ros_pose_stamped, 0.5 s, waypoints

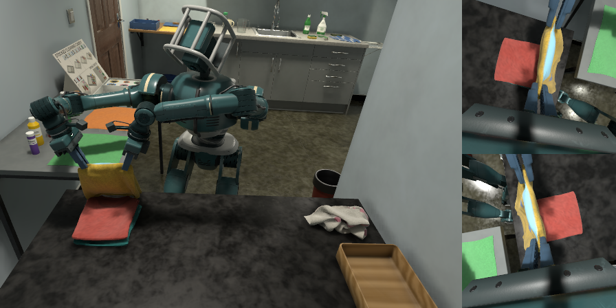R 465 -299 950, -8 37 -93, 97 24 1, 6. L 434 -166 948, 9 -36 -93, -97 -24 0, 7. Base. Camera 1224 276 1540, -85 -10 -52, -16 98 8
right_pose: {position: {x: 0.4650, y: -0.2986, z: 0.9498}, orientation: {x: -0.603, y: -0.774, z: -0.122, w: 0.148}}
right_gripper: {position: 0.0064}
left_pose: {position: {x: 0.4338, y: -0.1658, z: 0.9480}, orientation: {x: 0.772, y: -0.606, z: 0.151, w: 0.118}}
left_gripper: {position: 0.0070}
base: {forward: 0.0000, left: 0.0000, turn_left: 0.000}

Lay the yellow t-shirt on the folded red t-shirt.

right_pose: {position: {x: 0.5717, y: -0.2720, z: 0.8494}, orientation: {x: -0.603, y: -0.775, z: -0.121, w: 0.147}}
right_gripper: {position: 0.0056}
left_pose: {position: {x: 0.5403, y: -0.1396, z: 0.8479}, orientation: {x: 0.771, y: -0.606, z: 0.154, w: 0.115}}
left_gripper: {position: 0.0057}
base: {forward: 0.0000, left: 0.0002, turn_left: 0.000}
